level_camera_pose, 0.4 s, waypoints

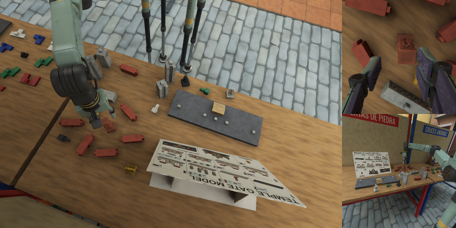R -212 618 227, 0 100 1, -94 1 -35, 47. Base. Camera 761, 4 93 36, 100 -5 0
R447654307500600501406501465047 B500500500

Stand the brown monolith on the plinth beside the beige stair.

R444657306500600501404500470047
